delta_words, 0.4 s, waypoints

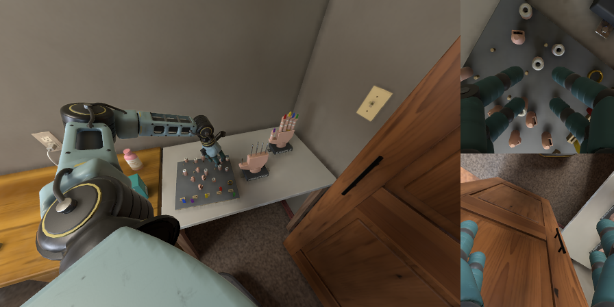R 365 47 67, 0 100 0, -78 0 63, 112, tips 19 -66 131, 19 66 131, -19 66 131, -19 -66 131. L -69 550 497, 15 98 15, 72 0 -69, 26, tips 19 22 131, 19 -21 131, -19 -21 131, -19 21 131. Base. Head 39 46. Camera 652, 0 71 70, 100 0 0

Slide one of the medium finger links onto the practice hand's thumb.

R right 0 tipaway 0 L right 2 down 66 near 1 tipaway 0 open 1t500500500i500500500m500500500r500500500 B500500500 E499500
